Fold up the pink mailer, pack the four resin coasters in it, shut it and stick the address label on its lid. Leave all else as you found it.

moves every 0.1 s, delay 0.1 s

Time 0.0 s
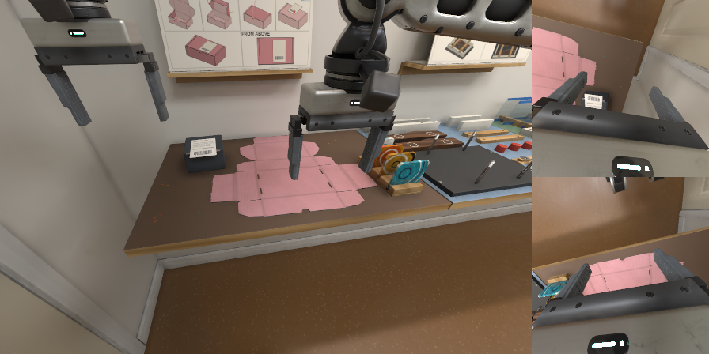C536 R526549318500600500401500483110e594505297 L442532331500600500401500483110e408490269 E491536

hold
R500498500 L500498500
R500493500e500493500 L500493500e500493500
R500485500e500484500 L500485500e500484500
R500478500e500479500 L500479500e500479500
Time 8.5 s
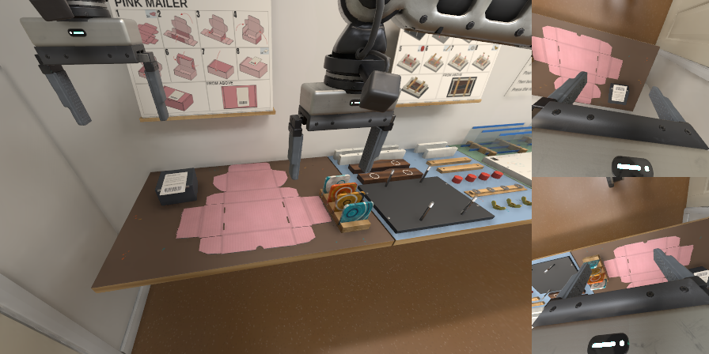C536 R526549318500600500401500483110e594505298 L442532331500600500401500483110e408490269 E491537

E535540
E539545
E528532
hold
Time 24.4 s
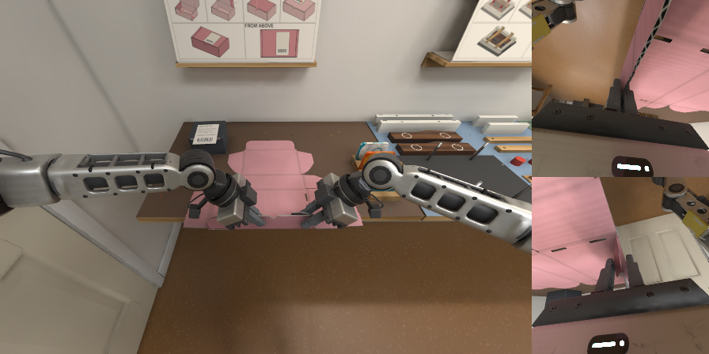C547 R523614318443582499502500400026e610565273 L497613316553585501498500600003e402551292 E500547

R474500501500500495500
R466500501500500494500
R465500500500500494500
R476500498
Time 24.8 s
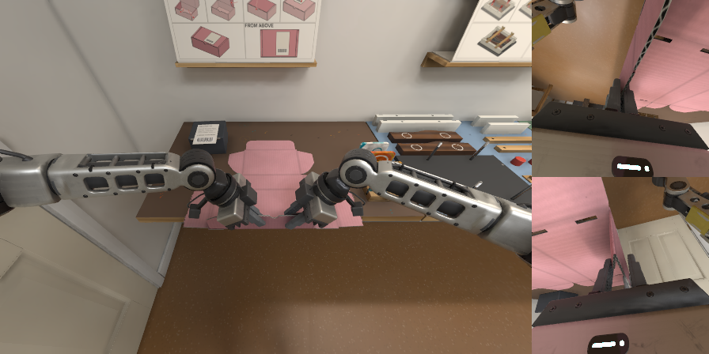C547 R510614318449586499502500400026e600569282 L498613316553585501498500600003e402551292 E500547

R490499497
R498500498
R500500499
hold
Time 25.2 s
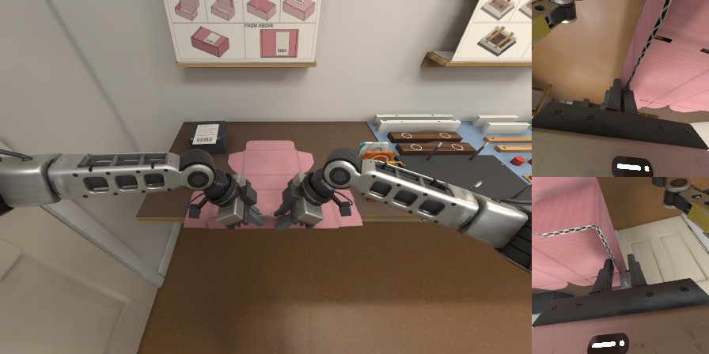C547 R507614317450587499502500400026e598569283 L497613317553585501498500600003e402551292 E500547

R500500500500500500474
hold
hold
L500500499
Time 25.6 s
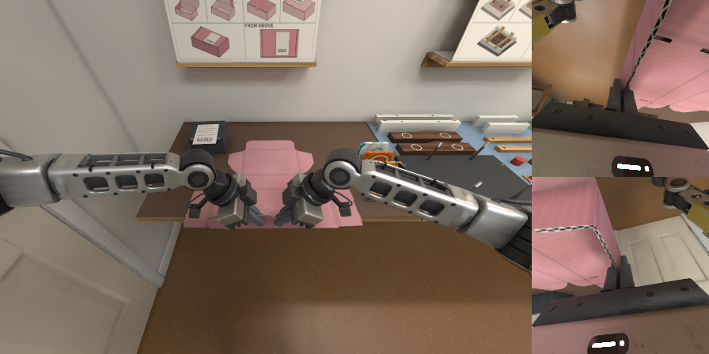C547 R507614317450587499502500400002e598569283 L497613317553585501498500600003e402551292 E500547

hold
hold
L500500499500500500523
hold
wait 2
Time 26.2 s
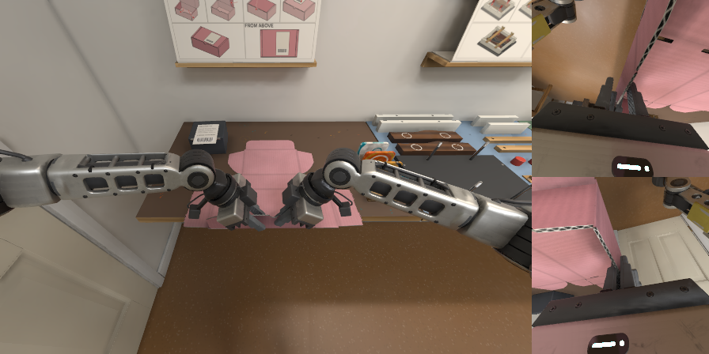C547 R507614317450587500502500400003e598569283 L497614316553585501498500600026e402551292 E500547

L494498501
L482494501500500499500
L469489501
L458486500500500499500
